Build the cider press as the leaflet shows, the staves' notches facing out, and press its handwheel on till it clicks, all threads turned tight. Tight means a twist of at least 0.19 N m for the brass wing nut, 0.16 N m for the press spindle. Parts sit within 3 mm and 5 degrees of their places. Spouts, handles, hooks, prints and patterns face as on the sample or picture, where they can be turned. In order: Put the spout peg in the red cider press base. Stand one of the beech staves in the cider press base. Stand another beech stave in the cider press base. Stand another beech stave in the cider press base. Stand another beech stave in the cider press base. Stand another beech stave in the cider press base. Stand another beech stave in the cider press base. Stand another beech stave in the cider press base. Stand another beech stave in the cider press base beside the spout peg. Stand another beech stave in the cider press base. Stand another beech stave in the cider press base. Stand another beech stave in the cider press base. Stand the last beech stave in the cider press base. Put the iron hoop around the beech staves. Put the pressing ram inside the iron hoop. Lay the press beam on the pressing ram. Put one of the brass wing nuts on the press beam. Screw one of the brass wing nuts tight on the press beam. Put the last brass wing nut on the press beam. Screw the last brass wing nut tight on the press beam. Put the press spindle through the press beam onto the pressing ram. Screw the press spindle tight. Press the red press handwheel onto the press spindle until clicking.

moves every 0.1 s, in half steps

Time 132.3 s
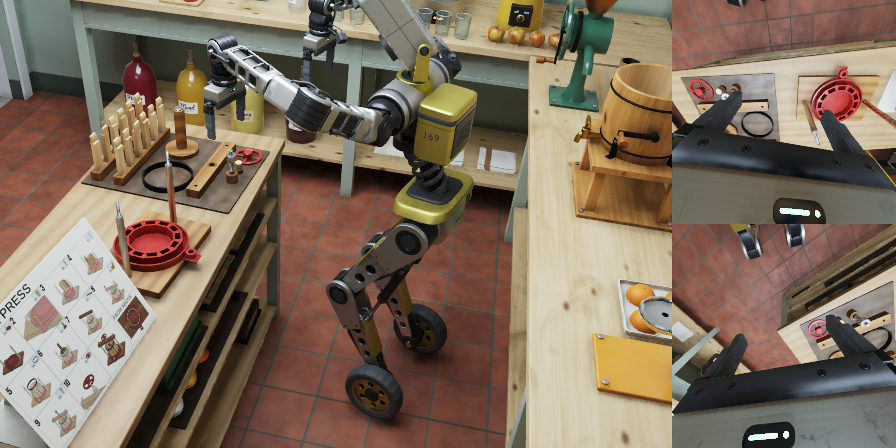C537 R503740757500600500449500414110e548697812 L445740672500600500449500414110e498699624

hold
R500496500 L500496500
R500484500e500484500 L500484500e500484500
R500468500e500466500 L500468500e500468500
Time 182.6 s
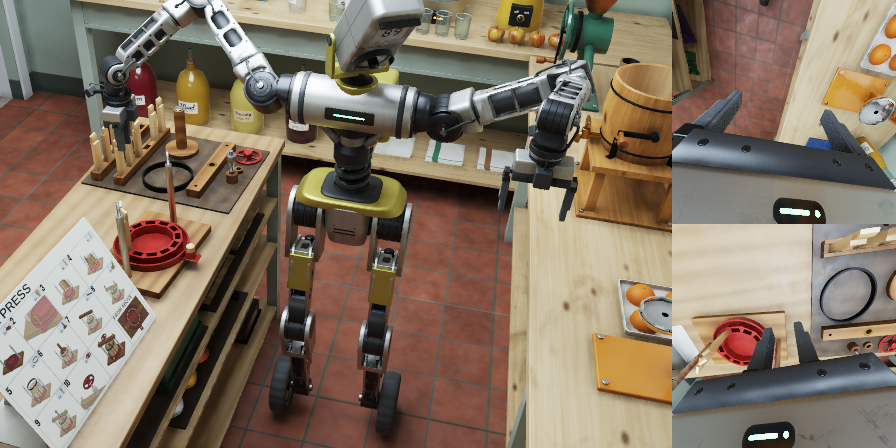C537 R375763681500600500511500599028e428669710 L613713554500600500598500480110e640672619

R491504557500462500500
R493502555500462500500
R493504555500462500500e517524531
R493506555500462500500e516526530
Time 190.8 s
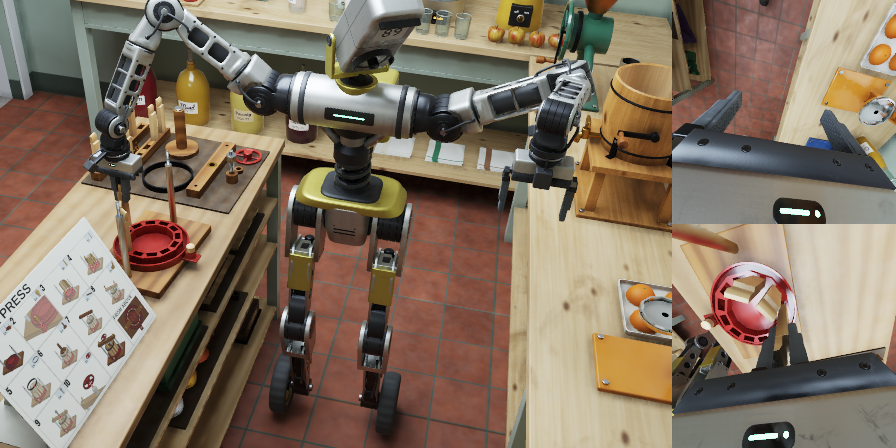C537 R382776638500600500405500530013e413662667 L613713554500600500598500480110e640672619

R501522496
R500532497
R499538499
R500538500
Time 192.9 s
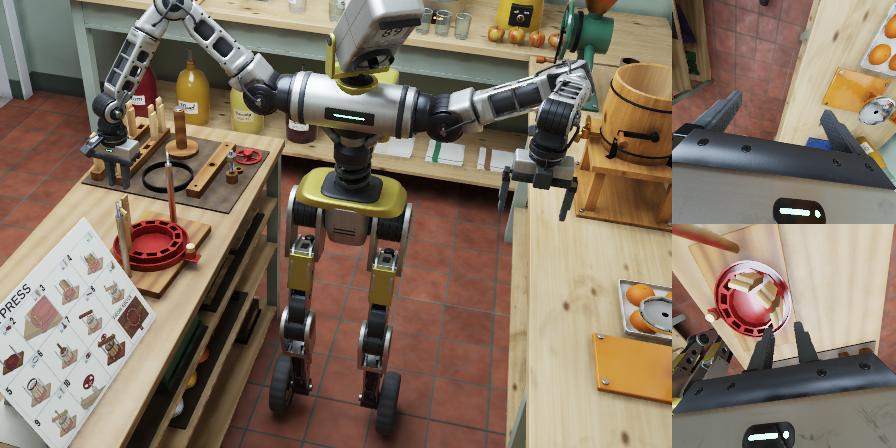C537 R380766642499600499405500530028e418657673 L613713554500600500598500480110e640671619

R463490579501498499500
R459516586
R459532583500498500500
R463538574
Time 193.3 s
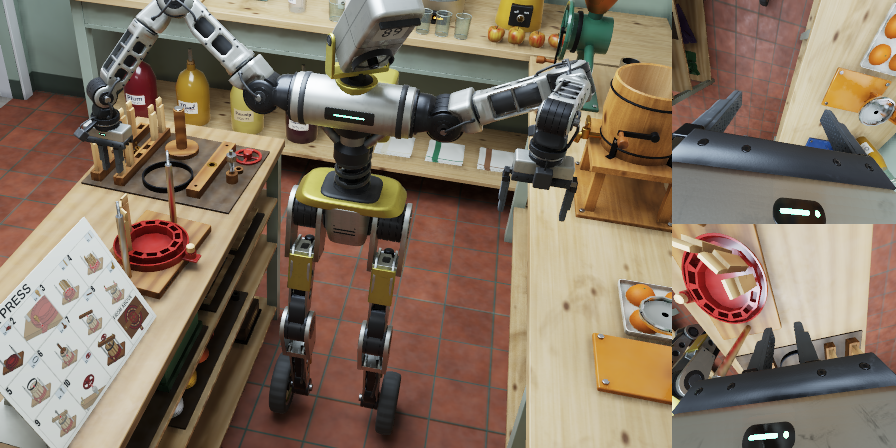C537 R372768660500600499404500529028e417661684 L613713554500600500598500480110e640672619

R472534559
R482524538
R490514521
hold
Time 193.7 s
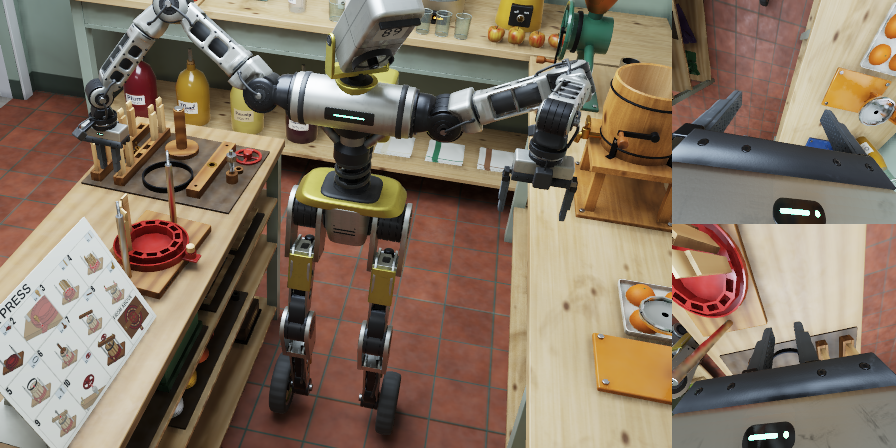C537 R368773669500600499404500529028e414666687 L613713554500600500598500480110e640672619

hold
hold
hold
hold
R499500499
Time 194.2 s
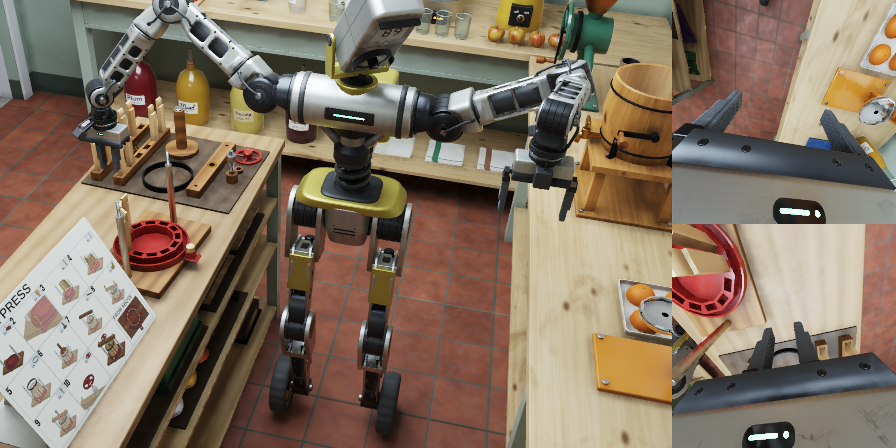C537 R368773669500600499404500529028e414666687 L613713554500600500598500480110e640672619

hold
hold
hold
B497500500
B487500499
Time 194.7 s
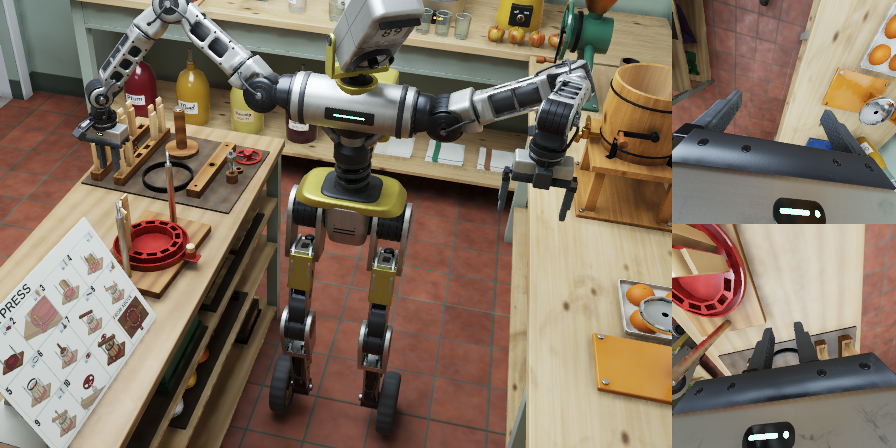C537 R368773669500600500404500529028e414666688 L613713554500600500598500480110e641671620

B472500498
B461500498
B460500498
B469500499
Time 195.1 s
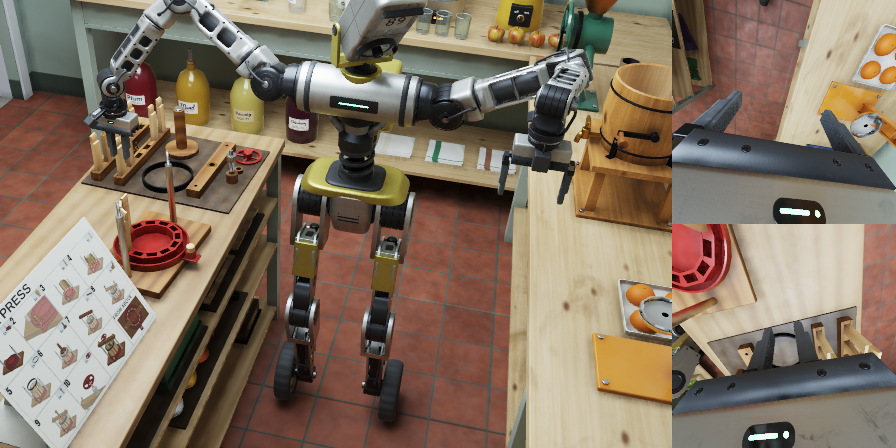C537 R371773686500600499404500529028e417666702 L616713570500600500598500479110e643671633

B486500499
hold
hold
R500500497
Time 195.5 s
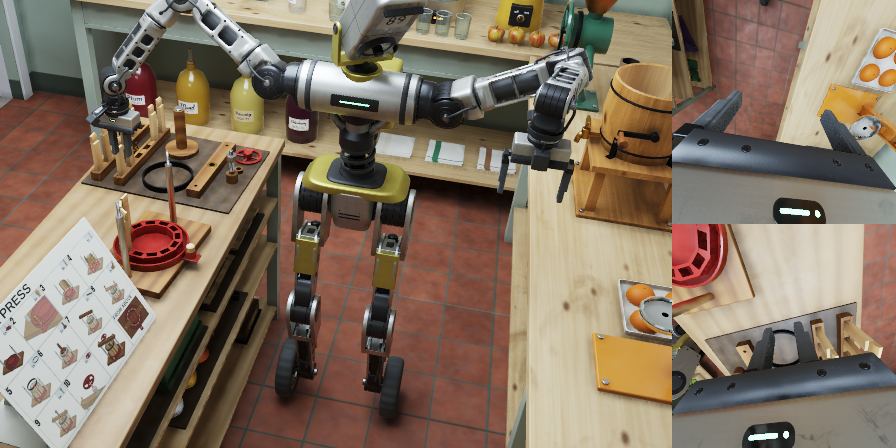C537 R371773687500600500404500529028e418666706 L616714570500600500598500479110e644672636

hold
hold
hold
R494498508
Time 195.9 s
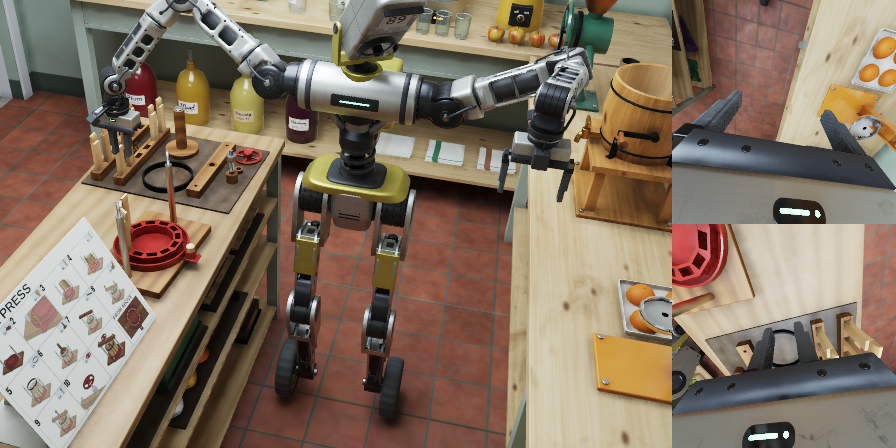C537 R371773687500600500404500529028e418666706 L616713571500600500598500479110e644672636

R487496524
R477494545
R466492562500498500500
R458492576
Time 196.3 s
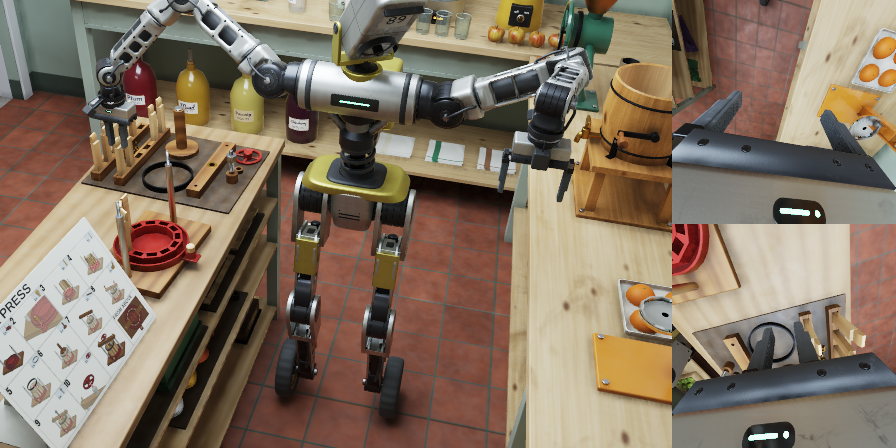C537 R365772698500600499404500529028e418668710 L616713571500600500598500479110e644672636

R452492585
R452492588
R452496588501498499500
R452500588
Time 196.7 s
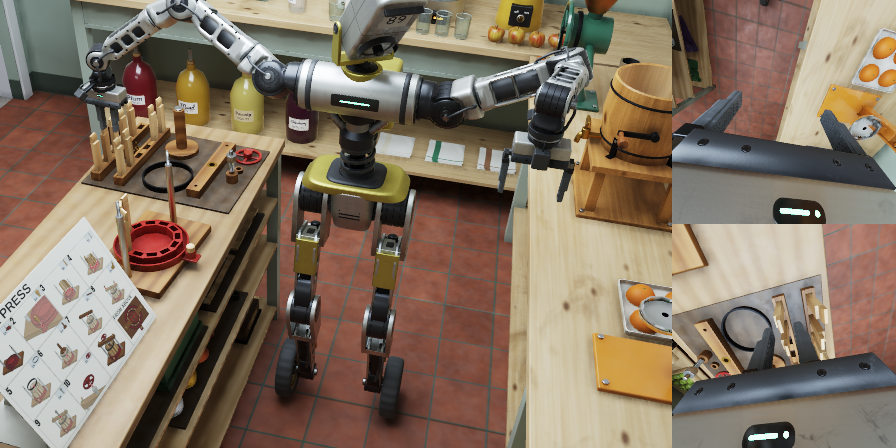C537 R355771717501600499404501528028e417676716 L616713571500600500598500479110e644672636

R453504586501498501500
R456512581501498501500
R462520569
R475524542
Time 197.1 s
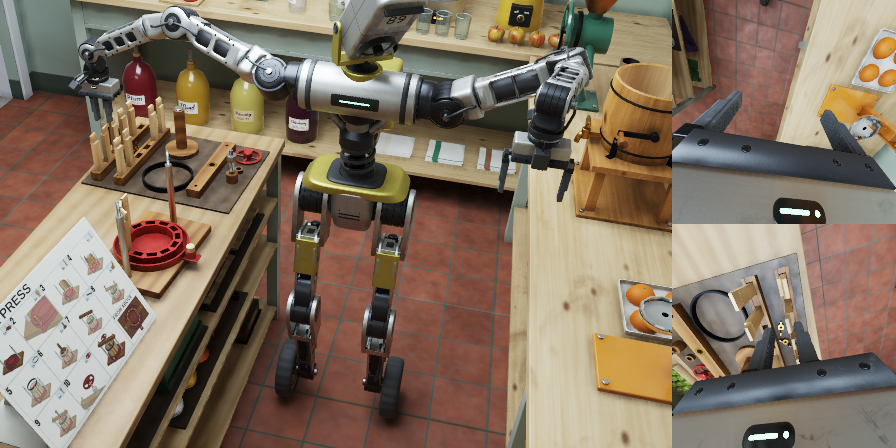C537 R347774733501600499404501527028e412690718 L616713571500600500598500479110e644672636

R486522520
hold
R497502503
hold
hold
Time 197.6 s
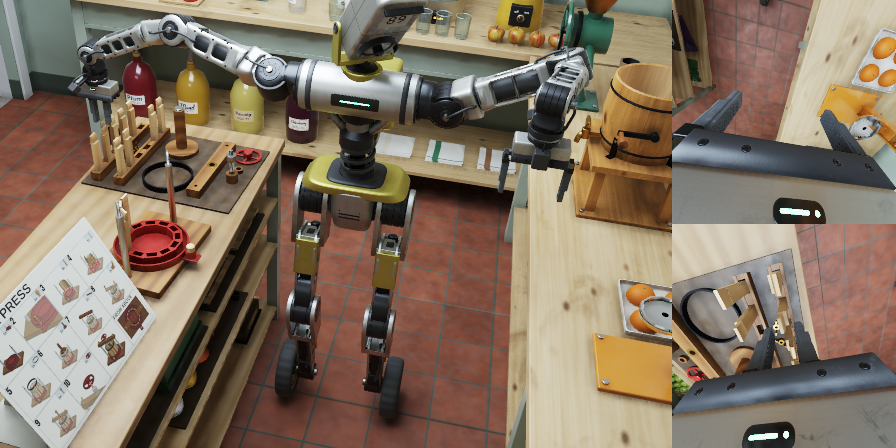C537 R346776735500600500404500527028e410695717 L616713571500600500598500479110e644672636

R501508499500498500500
R500520497
R500538497
R500550500
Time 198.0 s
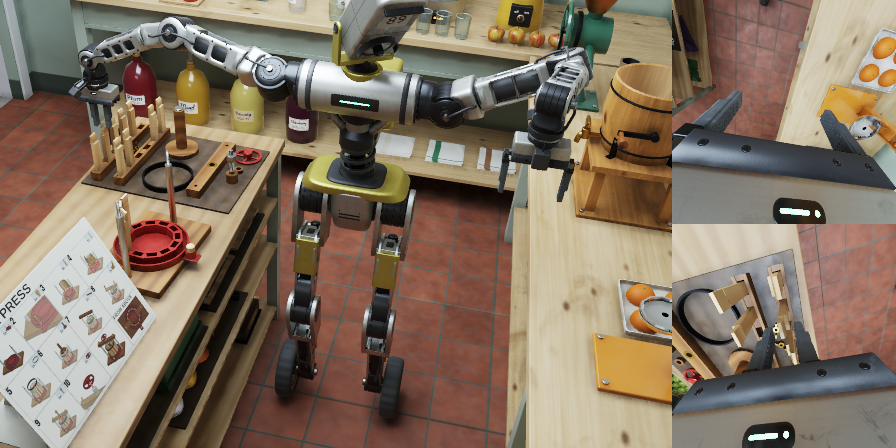C537 R346780734500600500403500526028e410697717 L616713571500600500598500479110e644672636

R500556500
R500554500
R500542500
R500526500
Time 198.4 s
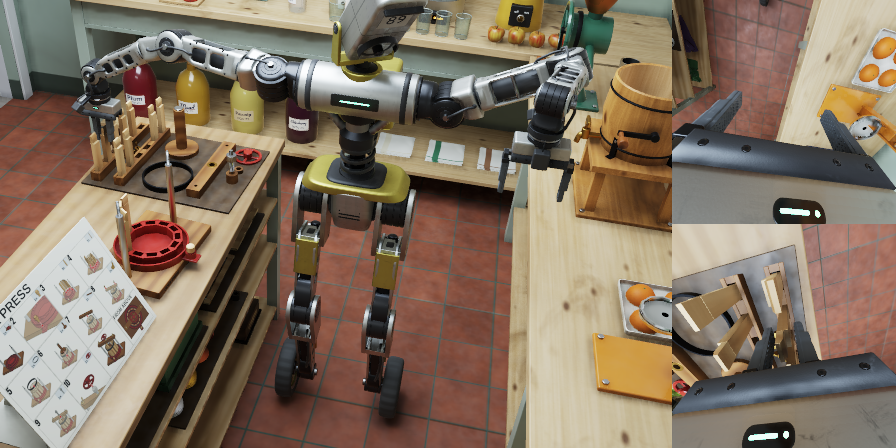C537 R346791734500600500403500526028e408705715 L616713571500600500598500479110e644672636

R500512500
hold
hold
R500500500500500500472
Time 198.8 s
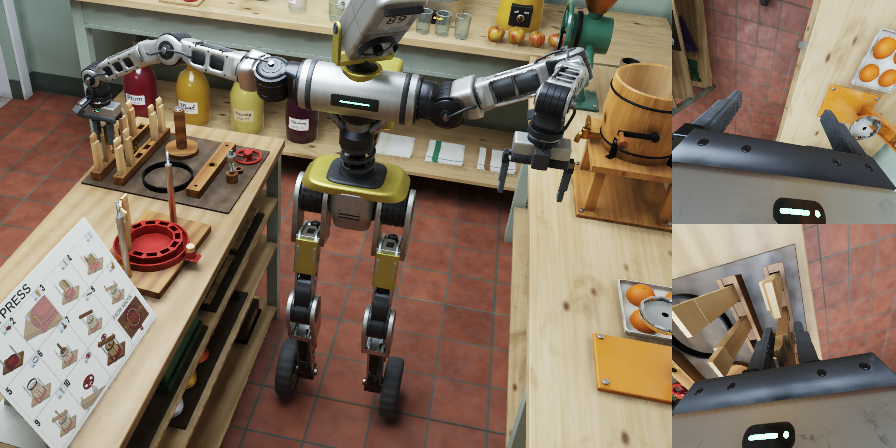C537 R346793734500600500403500526028e408706715 L616713571500600500598500479110e644672636

hold
hold
hold
R500498500
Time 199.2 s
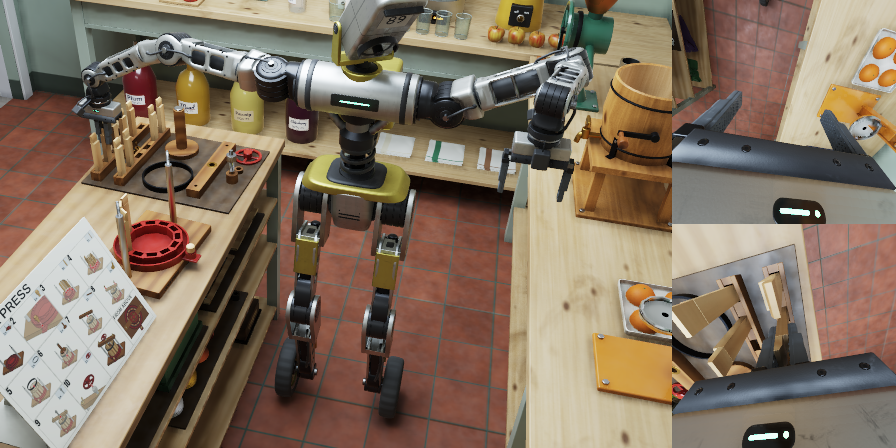C537 R346793734500600500403500526013e408706715 L616713571500600500598500479110e644672636

R500486500
R500472500
R501450501
R501430501
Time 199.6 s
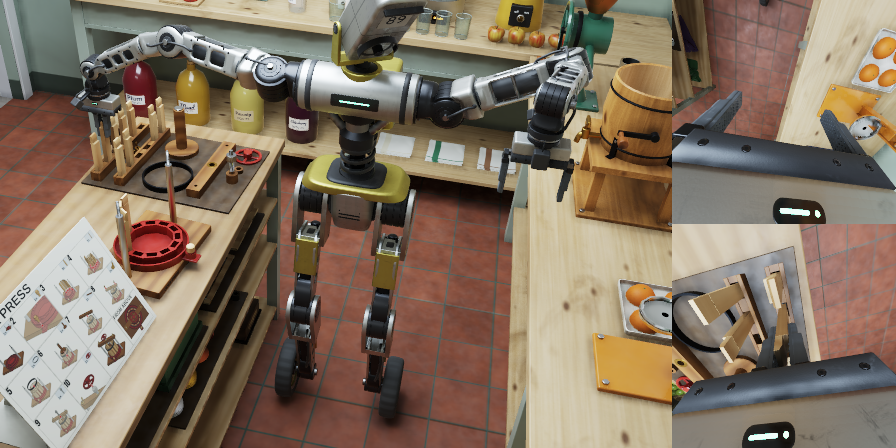C537 R346787734500600500403500526013e409702716 L616713571500600500598500479110e644672636

R501412499500504500500
R503400494500508500500
R508398480500510500500
R518404462499512501500
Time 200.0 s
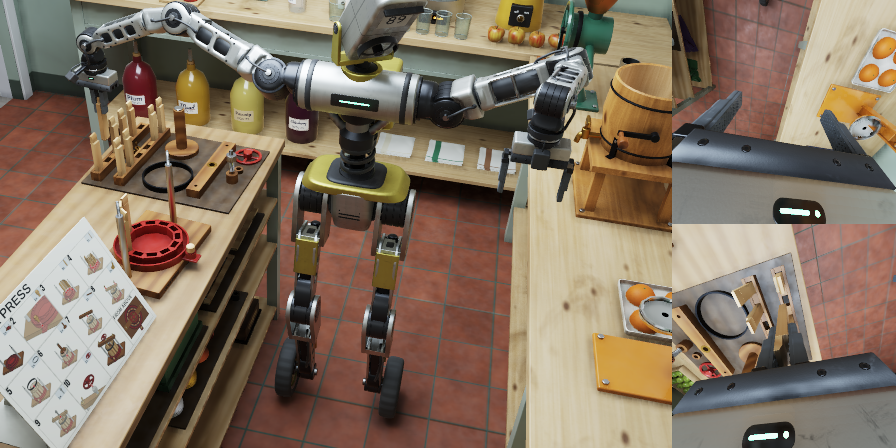C537 R347764731500600501405500532013e413687717 L616713571500600500598500479110e644671636

R528420441499512501500
R534434426499514499500
R538452414499514499500
R542466410499514499500
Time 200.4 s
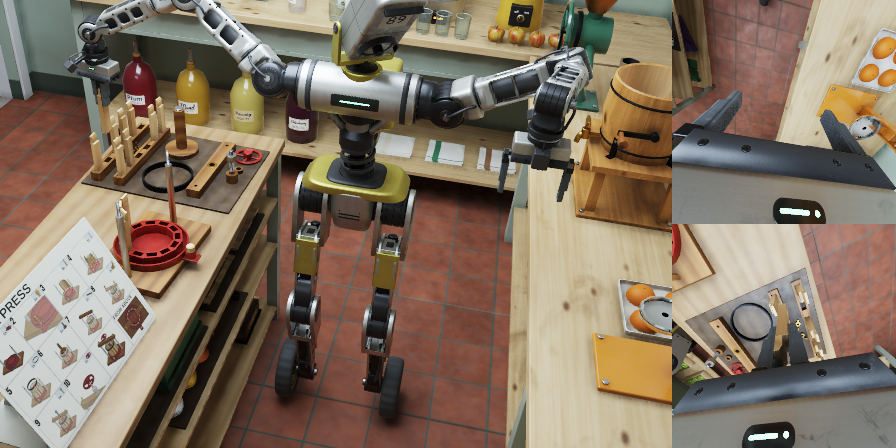C537 R353752718500600501408499540013e420669714 L616713571500600500598500479110e644671636

R545480407499514499500
R545490404499516499500
R545498404499516501500
R545504404499514501500
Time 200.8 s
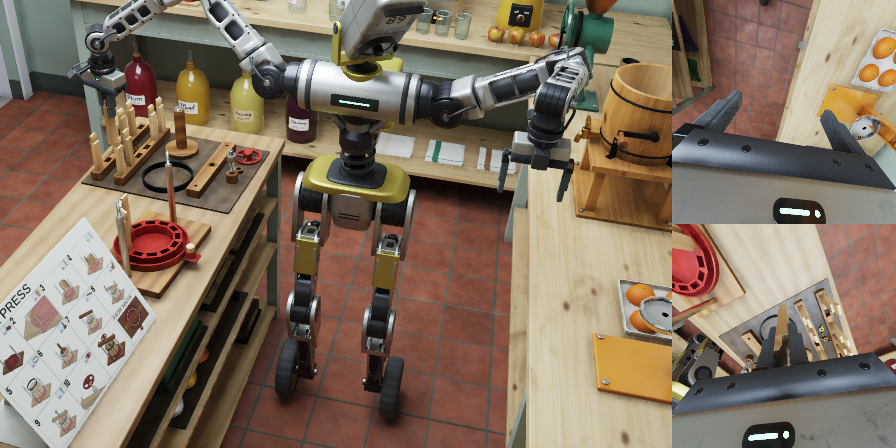C537 R364749694499600501414499551013e425658706 L616713571500600500598500479110e644671636

R545510404499514499500
R545516404499516499500
R545524407500516500500
R544528408500514500500
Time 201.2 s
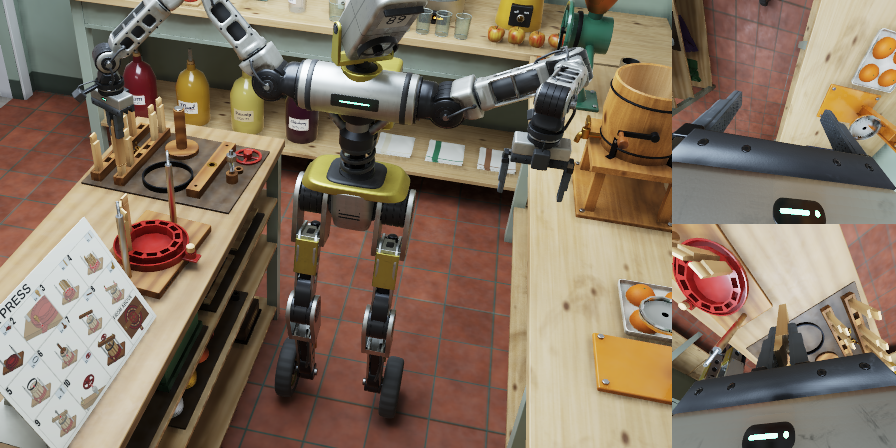C537 R373752676500600501419499559013e427653695 L616713571500600500598500479110e644671636

R542534410499514499500
R542540412499514499500e483510463
R540550415499514501500e475522477
R537556421499514501500e469528469
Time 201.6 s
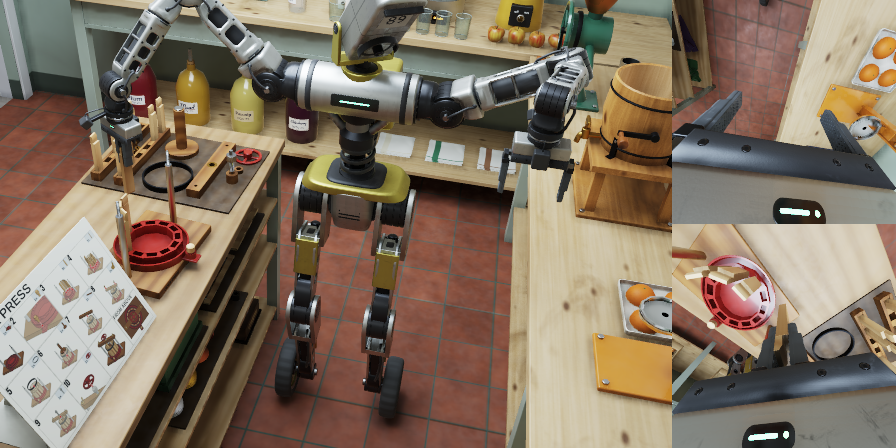C537 R383763655500600501427499568013e423655686 L616713571500600500598500479110e644672636

R531564432499512499500
R524566448499510499500
R514554472499508501500
R506536489499506501500
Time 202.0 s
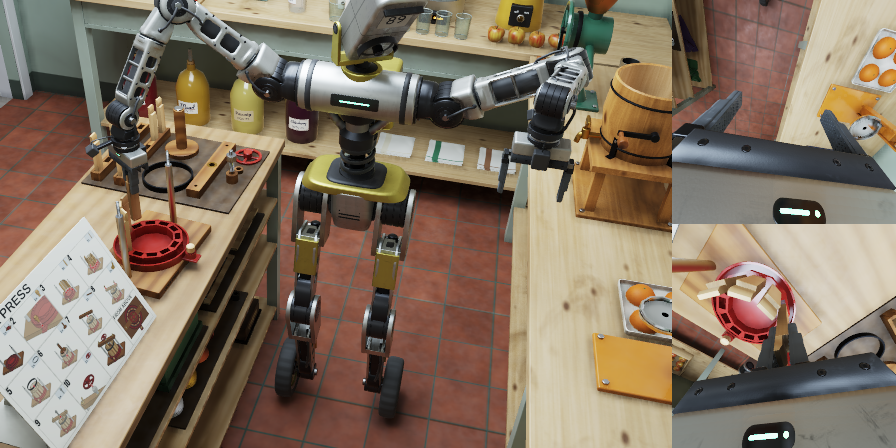C537 R387775646500600500432500573013e417661676 L616713571500600500598500479110e644671636

R501516499
R500504500
hold
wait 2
R499510501
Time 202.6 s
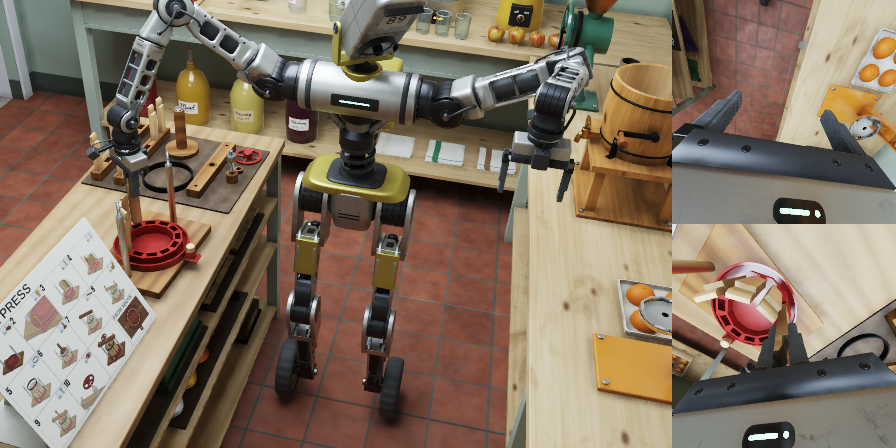C537 R387777646500600500432500574013e417662675 L616713571500600500598500479110e644671636

R499520501
R499532499
R499538499
R500538500
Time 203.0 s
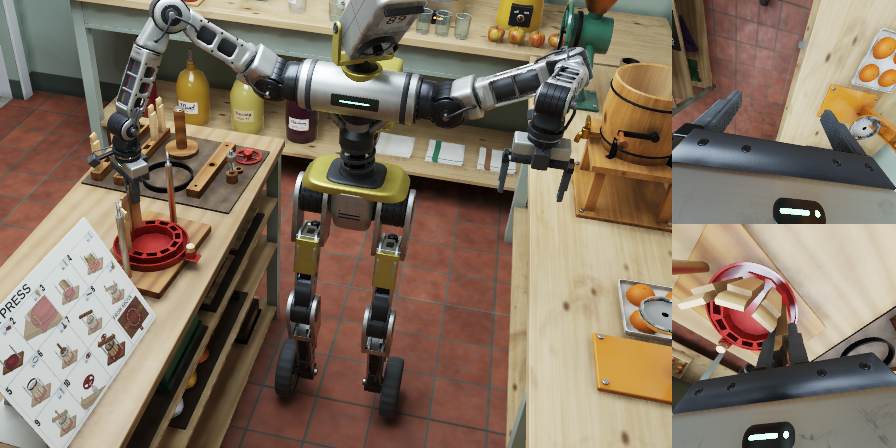C537 R387782646500600500432500573013e414667673 L616713571500600500598500479110e644671636

R500530500
R500518500
hold
hold
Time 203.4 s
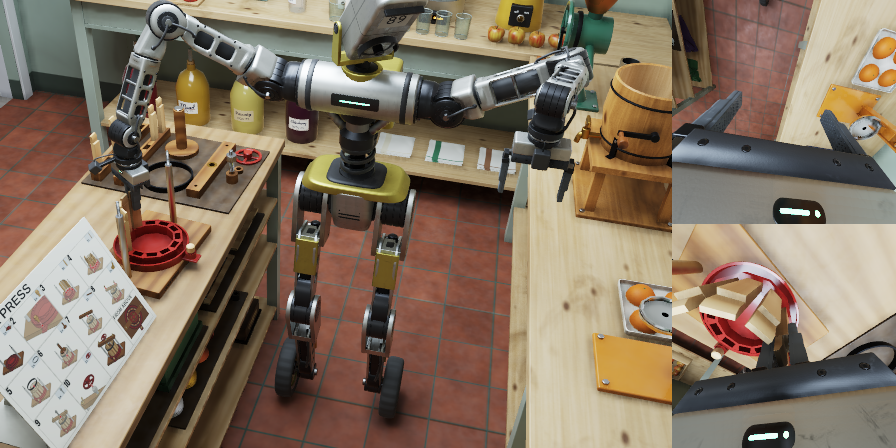C537 R387787646500600500432500574013e412669671 L616713571500600500598500479110e644671636

hold
R500502500500500500515
hold
hold
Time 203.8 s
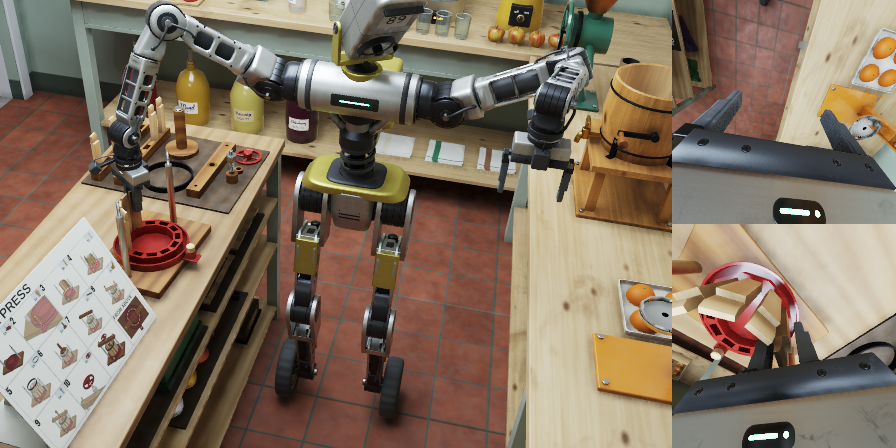C537 R387787646500600500432500574028e412669671 L616713571500600500598500479110e644671636

hold
R500492500
R500480500
R500456500
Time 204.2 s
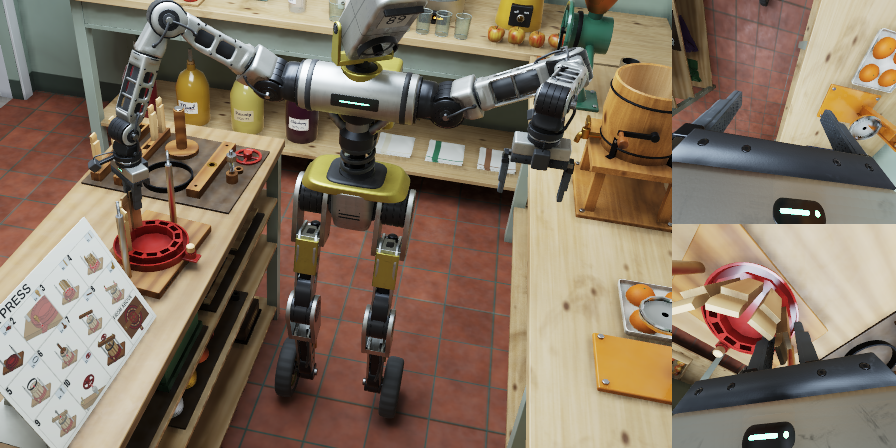C537 R387784646500600500432500573028e413668672 L616713571500600500598500479110e644671636

R500430503500498500500
R496412510500496500500
R487408527500494500500
R477416548501490499500
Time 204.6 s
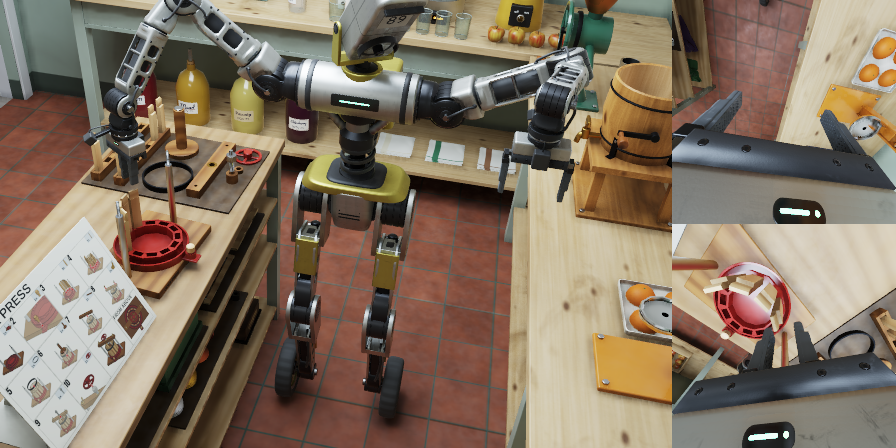C537 R385766649500600500430500571028e420658681 L616713571500600500598500479110e644671636

R470432569501490499500
R466450585500490500500
R466464593500490500500
R467474598501488499500
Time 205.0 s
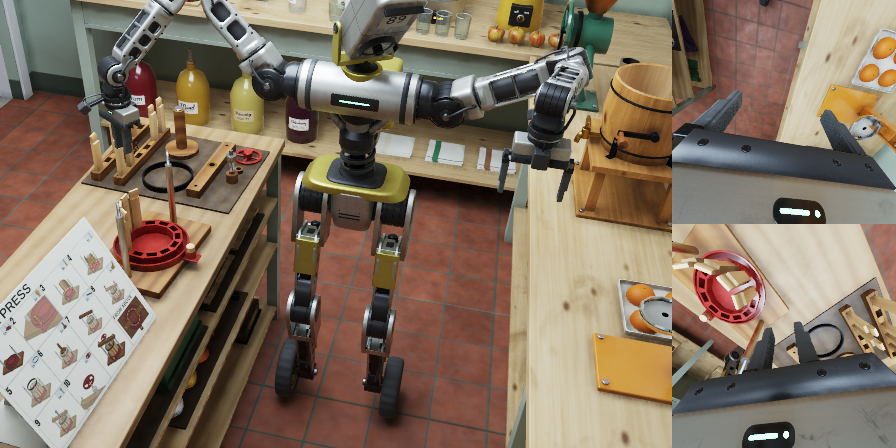C537 R378755668500600500424500565028e425654696 L616713571500600500598500479110e644671636

R470484600501488499500
R473492603501488501500
R476496606501488501500
R479500606500488500500
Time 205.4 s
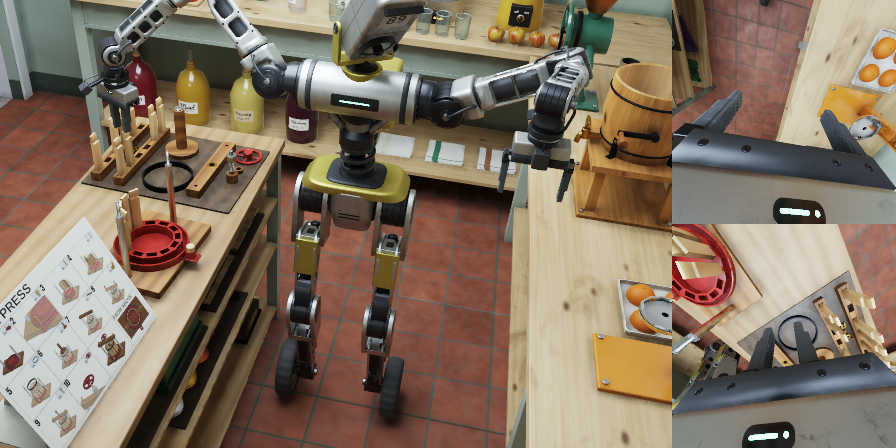C537 R373753690500600500418500558028e428657709 L616713571500600500598500479110e644671636

R482504603500488500500
R486508605503488500500
R487510606503488500500
R490512606500488500500
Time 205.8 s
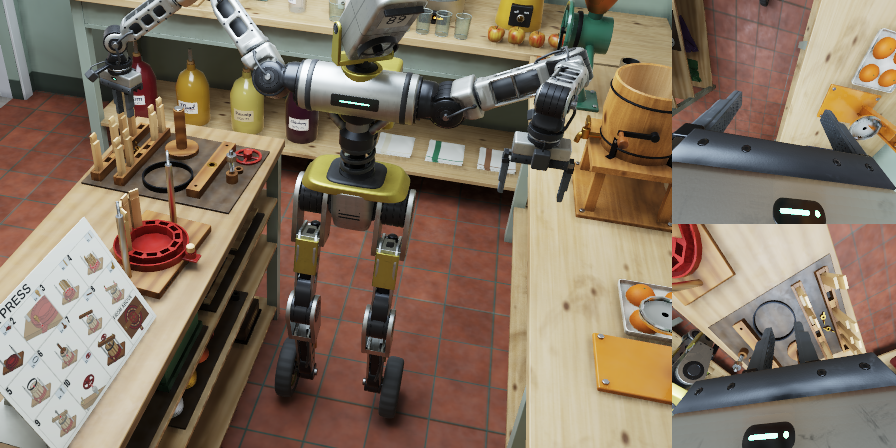C537 R370755710500600500414500551028e431662720 L616713571500600500598500479110e644671636

R494516605500488500500
R499518606501488501500
R500518605501488501500
R503520605500490500500
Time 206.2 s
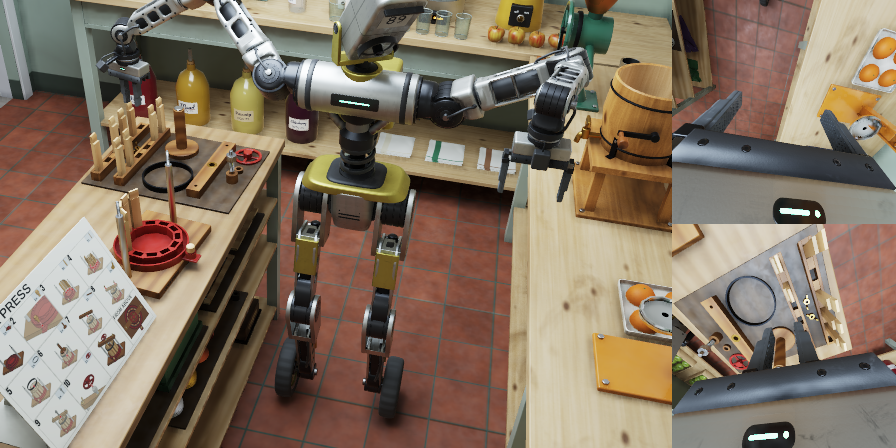C537 R370759736500600500409500542028e433669730 L616713571500600500598500479110e644671636

R506524605501490499500
R508526605503488500500
R511526602501488501500
R516528600500488500500
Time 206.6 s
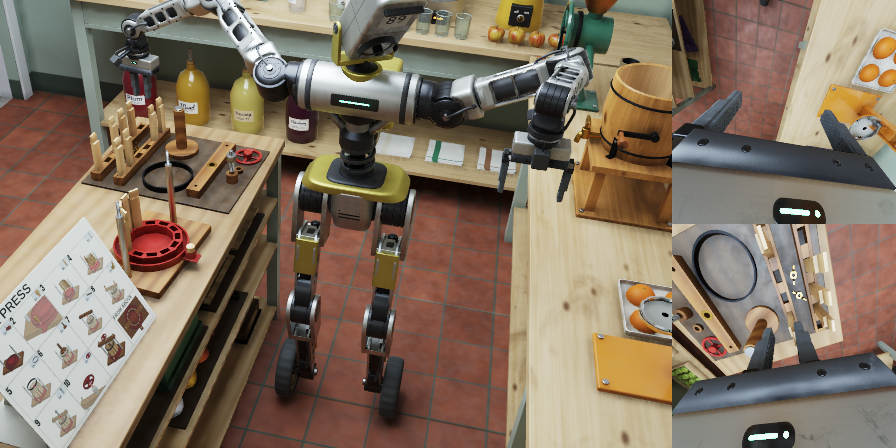C537 R372765758500600500406500535028e435679738 L616713571500600500598500479110e644671636

R518532600500490500500
R520536596503490500500
R521538586503490500500
R518534566500492500500
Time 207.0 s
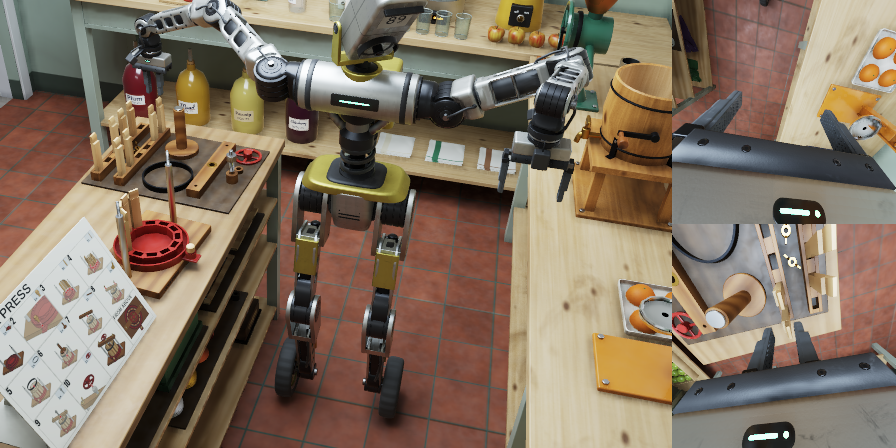C537 R377773778500600500404500528028e436692743 L616713571500600500598500479110e644671636

R513528541500496500500
R507520518
hold
hold
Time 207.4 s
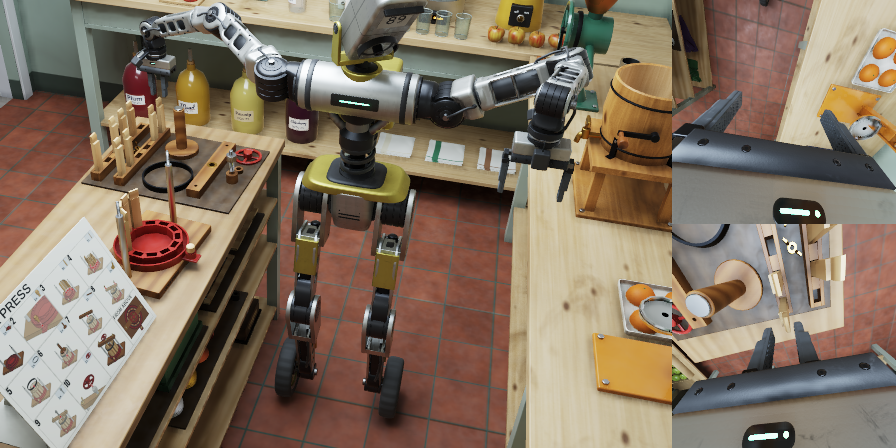C537 R378776782500600500404500527028e435698744 L616713571500600500598500479110e644671636

hold
R497514500500498500500
R496532499
R497556497
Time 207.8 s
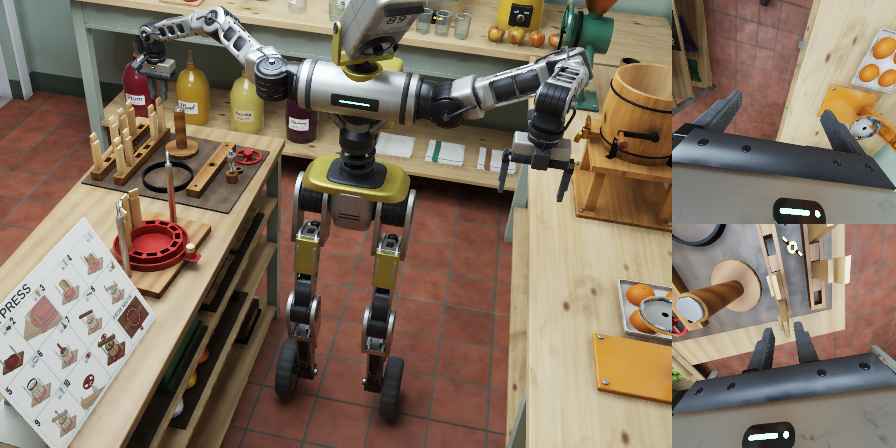C537 R377781782500600500403500526028e435700744 L616713571500600500598500479110e644671636

R499570499
R500562500
R500542500
R500520500
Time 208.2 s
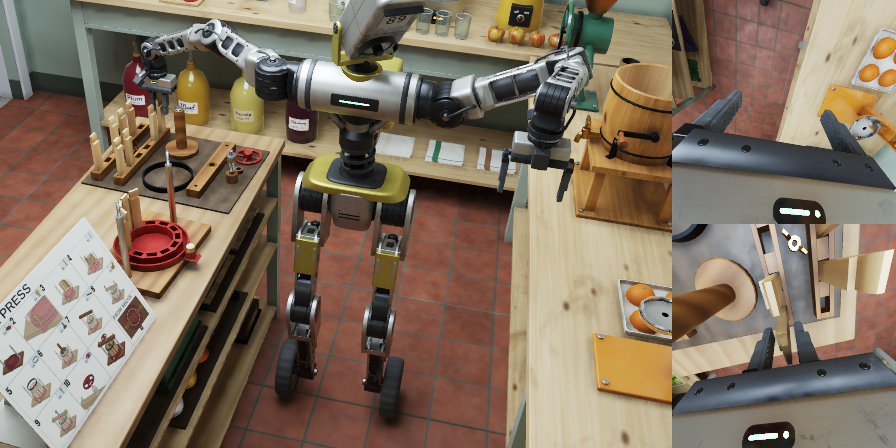C537 R377792781500600500403500526028e433710744 L616713571500600500598500479110e644671636

R500506500
hold
R500500500501500501472
hold
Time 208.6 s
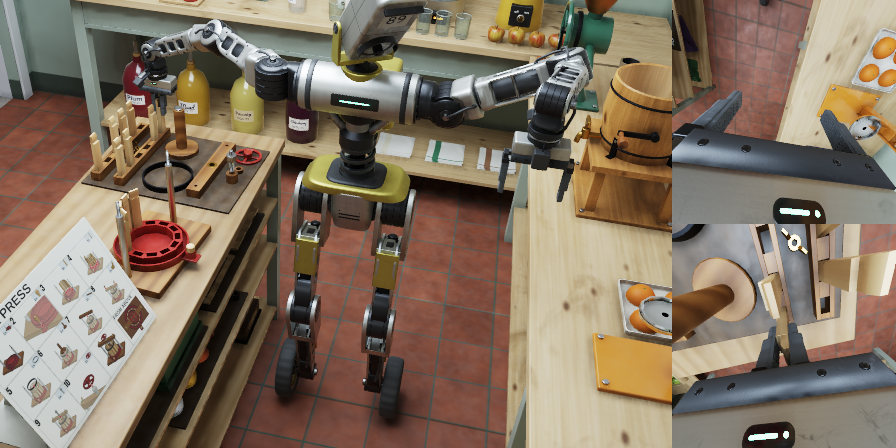C537 R377792781500600500403500526013e433710744 L616713571500600500598500479110e644671636

R500500500500500500500
R500500500
hold
Re504508504
